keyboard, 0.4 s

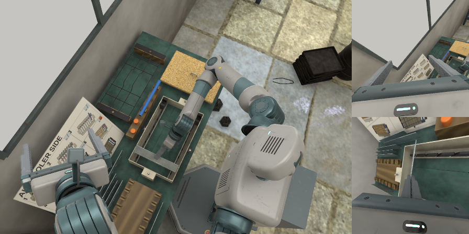R 4 1370 308, -47 76 -44, 33 62 71, 1. L -220 613 167, -43 61 66, 90 24 36, 128. Base. Camera 1460, 7 93 36, 100 -7 0

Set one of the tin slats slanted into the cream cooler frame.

R> a7 f34 s13 q1 x1
